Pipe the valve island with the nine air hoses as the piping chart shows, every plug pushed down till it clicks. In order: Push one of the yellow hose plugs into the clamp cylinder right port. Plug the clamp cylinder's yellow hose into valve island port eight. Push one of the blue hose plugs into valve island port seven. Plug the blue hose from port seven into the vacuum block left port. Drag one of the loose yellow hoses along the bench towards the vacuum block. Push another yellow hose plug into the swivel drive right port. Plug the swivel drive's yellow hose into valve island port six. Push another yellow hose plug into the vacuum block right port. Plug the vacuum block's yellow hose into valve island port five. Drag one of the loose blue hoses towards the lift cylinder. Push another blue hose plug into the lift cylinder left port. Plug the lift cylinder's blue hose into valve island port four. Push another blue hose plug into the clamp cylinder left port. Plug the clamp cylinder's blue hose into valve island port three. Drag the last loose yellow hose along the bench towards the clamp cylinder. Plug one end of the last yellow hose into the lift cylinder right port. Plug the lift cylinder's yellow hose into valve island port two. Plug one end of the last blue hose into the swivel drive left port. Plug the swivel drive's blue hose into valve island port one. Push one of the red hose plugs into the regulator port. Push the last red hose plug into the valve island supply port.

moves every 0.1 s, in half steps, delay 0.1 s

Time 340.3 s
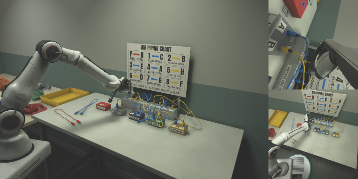C518 R502620603580546537458500591009t524545654i525589657m509561605r486558593l470556583e401531493

R495492497501500502500
R489482496505498503500
R478476492509494508500l501500500
R464478488513490515500
R454480486515488521500
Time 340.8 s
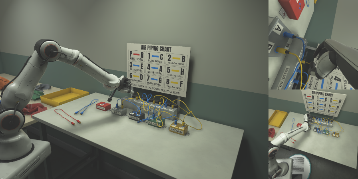C518 R500617602578547541456495590009t524545654i525589657m509561605r486557594l469555585e399529491

R446484485514484527500
R443488485514480530500
R442490483513478531500
R444490482510478534500
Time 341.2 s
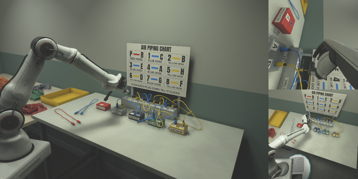C518 R488614600563555554449477583009t524545654i525589657m509561605r486557594l470555585e398526486

R442490483505476535500
R443492485502474534500
R443496487501472533500
R446500488497472534500
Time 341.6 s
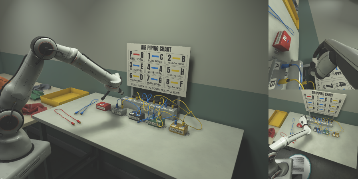C518 R475613598539564566444460573009t524545654i525589657m509561605r486557594l470555585e399526484

R444502489493470532500
R444504489489468530500
R444506489484466528500
R444508492480464527500
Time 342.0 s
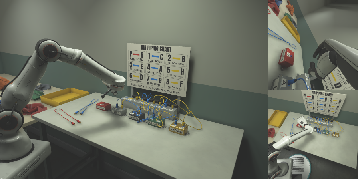C518 R462613595509573568440450562009t524545654i525589657m509561605r486557594l470555585e404529485

R442510493478462523500
R441514494472460520500
R441518494469460515500
R439520496465460511500
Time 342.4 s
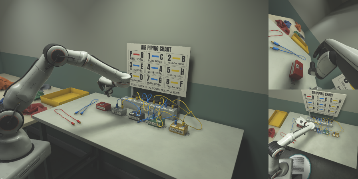C518 R448616593480582553433449554009t524545654i525589657m509561605r486557594l470555585e409536491

R438522497461460506500
R438522500459460500500
R433526501458460496500
R430528500455460490500
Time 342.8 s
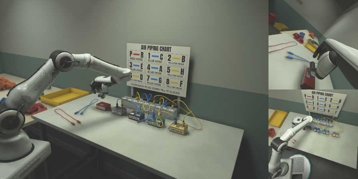C518 R435621591465591520420460545009t524545654i525589657m509561605r486557594l470555585e412545502

R430530500453462484500
R430532500455462480500
R430536500455464477500
R440536500461470478500
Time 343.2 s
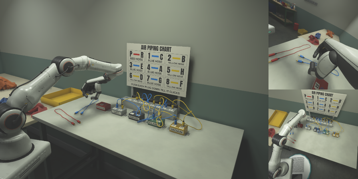C518 R421628589475595479406482529009t524545654i525589657m509561605r486557594l470555585e407554517

R453538500469478481500
R470544499478486489500
R486552499487492497500
R496548498493498501500
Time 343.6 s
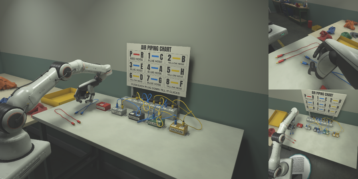C518 R411638587494588453401501513009t524545654i525589657m509561605r486557594l470555585e400566529

R499532498497500503500
R500514500
R502504499
hold
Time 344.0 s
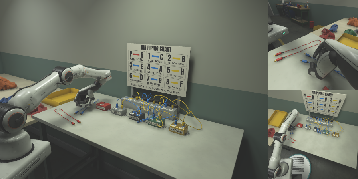C518 R411644587494586450401500513009t524545654i525589657m509561605r486557594l470555585e400570531

R499498498
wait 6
R500498497
hold
R500500497
hold
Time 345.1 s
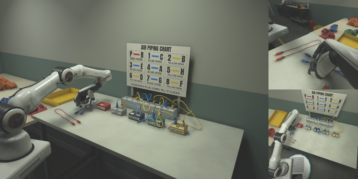C518 R411645587494587451401500513009t524545654i525589657m509561605r486557594l470555585e400570531

hold
R500508484
R500518472499500498500
R497526468
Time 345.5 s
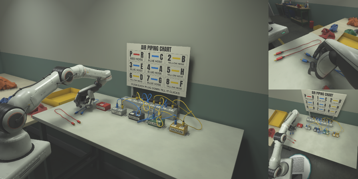C518 R411646586494587450401500513009t524545654i525589657m509561605r486557594l470555585e400569530

R496526473
R495516468
R496504467
R498500478
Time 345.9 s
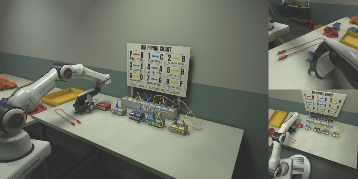C518 R411651579494586450401501513009t524545654i525589656m509561605r486557594l470555585e400561526

R499504493
R499508498
R499510498
R500508497500500500500
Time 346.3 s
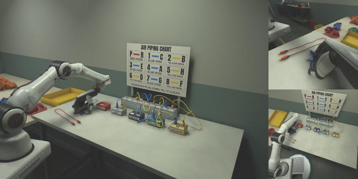C518 R410652577494586450401500513009t524545654i525588656m509561605r486557594l470555585e400561526

Ri499502501
R499506496i499502502
hold
Ri499502502
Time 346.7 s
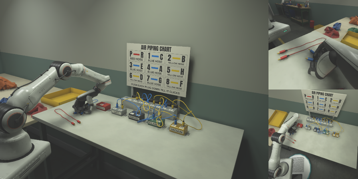C518 R411652578493587450401500513008t525545654i525587656m509561605r486557594l470555585e400561526

Rt500499501i499502502
R497498497i499503502
R498492494t499499501
R497492490
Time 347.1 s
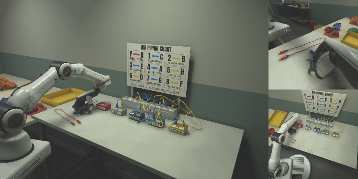C518 R411652577493587450401500513009t525545655i525588657m509561605r486557594l470555585e400561526

R497496484
hold
R498502494t501500500i500500499
R499506498i500499499
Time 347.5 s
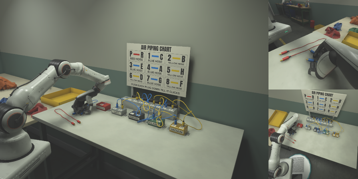C518 R410651575494586450401500513010t524544655i524590658m509562606r486557594l470555585e400559525

R499510498
R500508497
hold
Rt499500500
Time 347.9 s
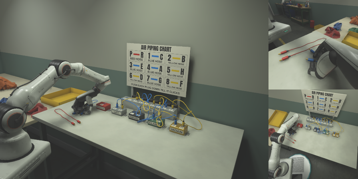C518 R410652576493587450401500513009t525544655i525589656m509562605r486557594l470555585e400559525

hold
hold
Rt499504500i500496500
hold
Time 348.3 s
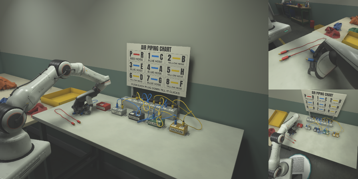C518 R410652576493587450401500513009t525545654i525589656m509562605r486557594l470555585e400559525

Rt499504500i500496500
Rt499503500i500496500
Ri500496500
Rt499502500i500496500
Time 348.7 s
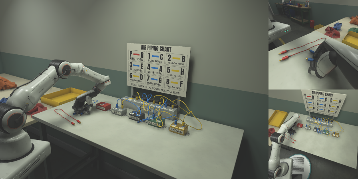C518 R410652576493587450401500513003t525549654i525585656m509561605r486557594l470555585e400559525

Rt499503500i500496500
Ri500496500
Rt500499500i500501500
Rt500505498i501494497m500500498r500500498l500501498
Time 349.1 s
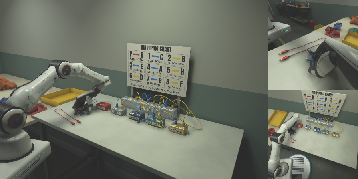C518 R410652575494587450401500513000t525551654i526582657m509561605r486557594l470555585e400559525

Rt501512495i502489494m500499495r500500496l501500496
Rt501516493i503485492r500500496l501501496
Ri503486493m500500495r500500496l501501496
Rm500500495r500500496l501501496
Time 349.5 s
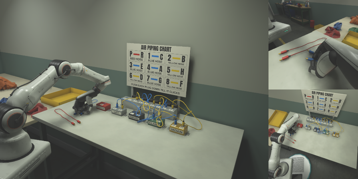C518 R410652575494587450401500513000t525552654i526580655m509561601r486557590l470556581e400559525

Rr500501496
Rt501515493m500500496r500501496l500501497
Ri502486493m500500496r500501496l500501497
hold
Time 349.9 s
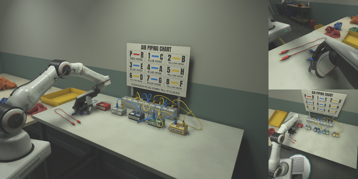C518 R410652575494587450401501513000t525552654i527579655m509561595r486558585l470557576e400559525

R497498497m500501496r499501497l500501497
R497488497
R499476496t501516492i500485492m500502498r499502498
R500468497t501512495i500489495m500502498r500502498l500501499
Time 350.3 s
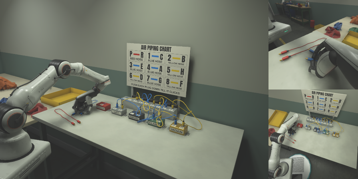C518 R410652575494586450401501513000t525552654i529579656m509562591r486558581l469559573e399559525

R499468498t500507497i500494497m500502498r500502498l500501498
R499470498r500502498l500501499
R499478498
Ri501493497
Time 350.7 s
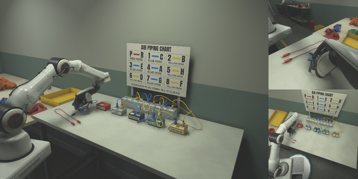C518 R410645575494587450401501513000t525552655i526580656m509564588r486561579l469560572e399555523

hold
hold
R499500498
R499514498
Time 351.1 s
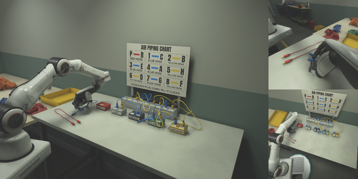C518 R410644575494586450401500513000t525552655i526580656m509564588r486561579l469560572e399555523

R499530498
R500532497
R500526497
R499514498t501509496i502491496m500500501
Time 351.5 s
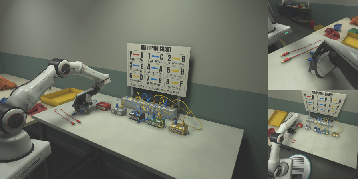C518 R410650575494586450401500513000t524552655i526580656m509564588r486561579l469560572e399558525

R499506498t501507497i501493497
hold
hold
hold
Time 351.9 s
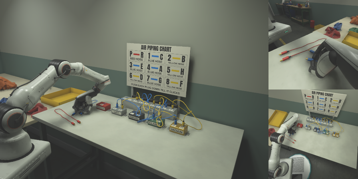C518 R410651575494586450401500513000t525551655i526579657m509564589r486561579l469560572e400559525

Rt501505498i501495498
Rt500501500i500499500
Rt500499500i500501500
Rt500498500i500501500
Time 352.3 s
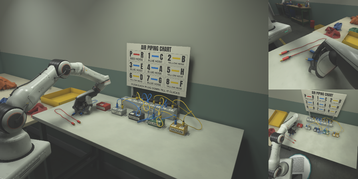C518 R410651575494586450401500513000t524551655i526580657m509564589r486561579l469560572e400558525

Rt500498499i500502499
Rt500498499i500502499
Rt500494500i499507500m500499504r500499502l500499502
Rt500496500m500499508r500495505l501497507
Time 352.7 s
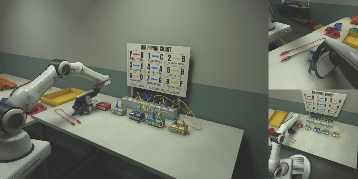C518 R410651575494586450401500513003t524549654i526582656m509564589r486561579l469560572e399558525

Ri499505500m500499508r500497509l501498505
Rm500500508r500499505l501498507
Rm500500503r500500503l500500504
Rm500500503r500500503l500500504
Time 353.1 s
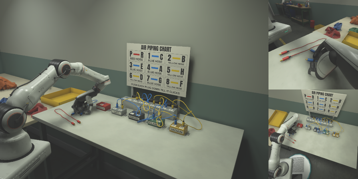C518 R410651575494586450401500513010t524545654i525589657m509563600r486558587l469557579e400558525

Rm500500503
Rr500500503l501500502
R500496500m500500503r500500503
R501484504r500500503l501499501
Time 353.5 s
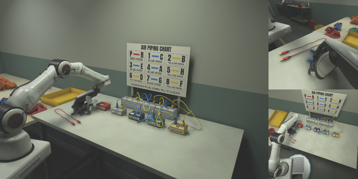C518 R410651575494586450401500513010t524545654i525589657m509563603r486557590l469557583e400558525

R500472513m500500502r500500503l500499501
R503466529m500500502l500499501
R505470535
R502482522
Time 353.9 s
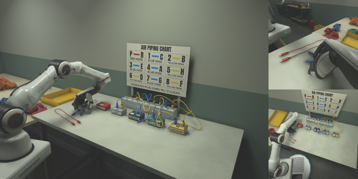C518 R411647579494587450401500513010t524545654i525589657m509562605r486557594l469556584e399560526

hold
hold
hold
hold
hold
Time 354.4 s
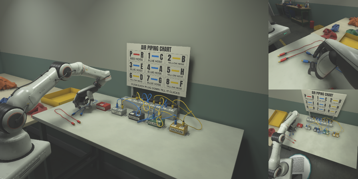C518 R411644582494586450401500513010t524545654i525589657m509562605r486557594l469556584e400562527

hold
R498502494500492500500
R495506491500484500500
R491506489500482500500
R493508488500482500500
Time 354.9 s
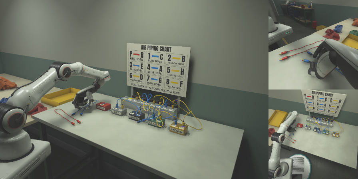C518 R411646581497586450400500505010t524545654i525589657m509562605r486557594l469556584e399563528

R495520481
R500532474500496500500
R500522469
R500508469
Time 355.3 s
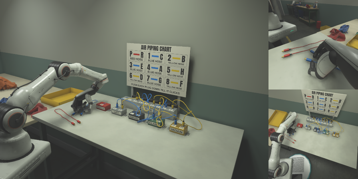C518 R410651576501586449400500498010t524545654i525589657m509562605r486557594l469556584e397562528

R499502480
R499504493
R500508500
R500510500
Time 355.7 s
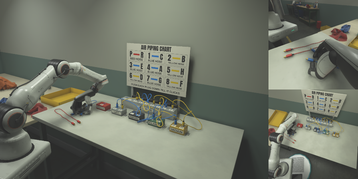C518 R410652573501587450400500499010t524545654i525589656m509562605r486557594l469556584e397559526

hold
R499506496
hold
hold
R499498496i500501501
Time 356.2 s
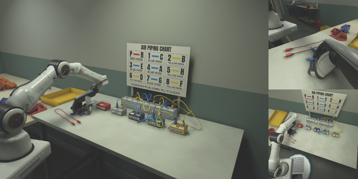C518 R410652573501587450400500499009t525545654i525588656m509562605r486557594l469556584e398559526

R499492496t499499501
R500492490i500500501
R499494486
R500500487
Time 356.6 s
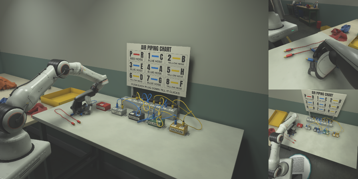C518 R410651573501586450400500499010t524544655i525589657m509562605r486557594l469556584e397558526

R499502496
R499506498
R499508498
R499508498
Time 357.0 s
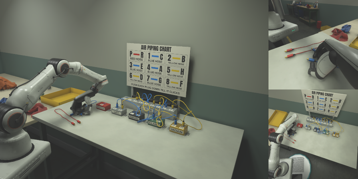C518 R410652571501586450400500499010t524544655i525588657m509562605r486557594l469556584e397557525

Rt500501500
Ri499501500
hold
Ri499500501
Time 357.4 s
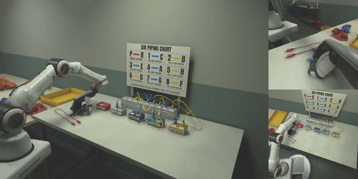C518 R410652572501587450400500499009t525544654i525588656m509562605r486557594l469556584e397558525

Rt499504501i500497501
hold
Rt499504501i500496501
Rt498503500i500496501
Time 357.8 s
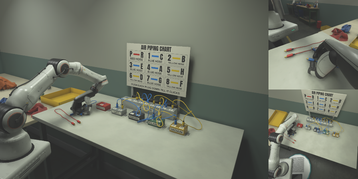C518 R410652572501587450400500499005t526548654i525585656m509562605r486557594l469556584e397558526

Ri500496501
Rt498503500i500496501
Rt499503500i501496500
Rt499503499i500497499m500500499r500500499l501500500
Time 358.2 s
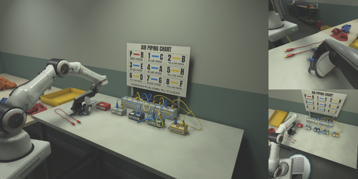C518 R410652572501587450400500499001t525550654i526582656m509562605r486557594l469556584e397558526

Rt500509496i502491496m500500496r500500496l501500497
Rt501515493i503486492m500499495l501501496
Rt501515493i503485492m500500495r500500496
Rm500500495r500500496l501501496
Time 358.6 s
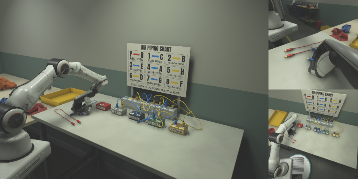C518 R410652572501587450400500499000t526551653i527579656m509562602r486557591l470556581e397558526

Rm500500496r500500496
Rm500500496r500501496l500501497
Rm500500496r500501496l500501497
Rm500500496r499501496l500501497
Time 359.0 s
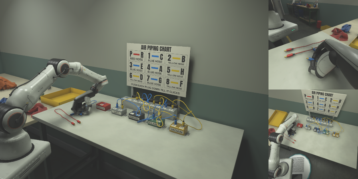C518 R410652572501587450400501499000t526552653i527579655m509562596r486557586l470557577e397558526

R499496496m500500496r499501496l500501497
R499488496
R499476496t501515493i502486493m500501497r500502498l500501498
R500468497t500511496i501490496r500502498l500501498
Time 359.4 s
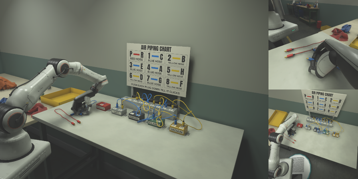C518 R410652571501586450400500498000t526552654i527579655m509562591r486558581l469559574e397557525

R499468498t500507498i500494498m500502498
R500470497r499502499
R499480498t500507497
Ri501493496
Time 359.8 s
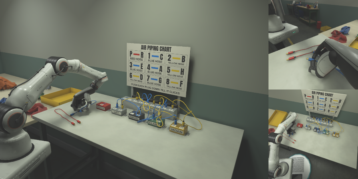C518 R410645571501587450400500499000t525551655i526580657m509564589r486560579l469560572e396554524

R499498498
hold
R500498497
R500492497
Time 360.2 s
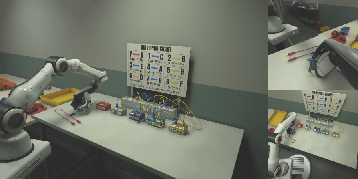C518 R410644571501587450400500499000t524551655i526580657m509564588r485561579l469560572e396554524

R500482497503500500500
R503470497507502499500
R509464495510506502500
R525470492516512507500
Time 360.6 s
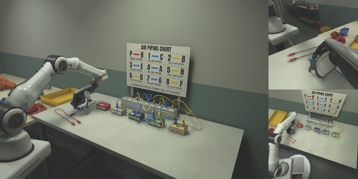C518 R410641571501588452400500499000t524551655i526580657m509564588r485561579l469560572e396552522

R542482491524520514500t501508496i501492496
R559488487532530517500t501509496
R571488486541536518500t501508496
R577486483545538517500t501510495i502491495
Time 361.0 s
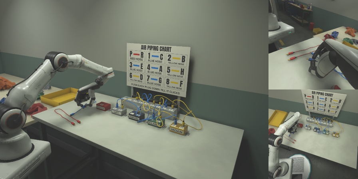C518 R418637571487594468401491513000t525552654i526579657m509564588r485561579l469560572e402546513

R574488483547538513500t501511494i502489494
R573490484545538507500t502513494i503488493
R571490483543538501500t502515493i503486492
R567490484542536497500i503485492
